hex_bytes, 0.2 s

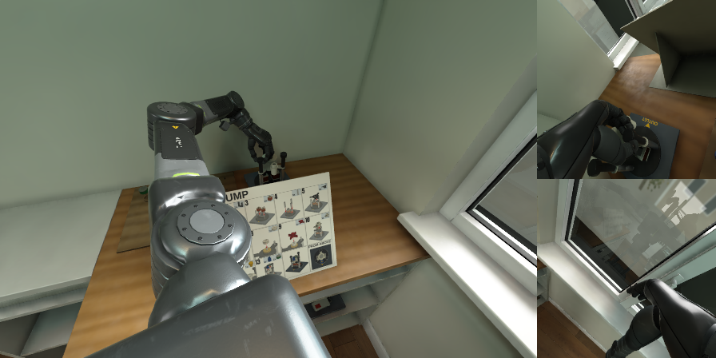R 499 175 -89, 0 100 0, 91 0 42, 96, tips 15 -12 123, 21 106 124, 4 106 125, -13 107 122, -28 104 102. L -30 476 666, 1 100 0, -96 1 27, 17, tips 19 -31 124, 23 -63 125, 6 -61 125, -10 -43 56, -22 -42 51. Base. Head 65 41. Camera 1483, 0 66 76, 100 0 0

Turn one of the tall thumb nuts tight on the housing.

8008068028008008000008008008008008008008008008008008008008008008007F98088037EF8079EFFC47E87FE80A800800800800800800800800800800800800800800800800800
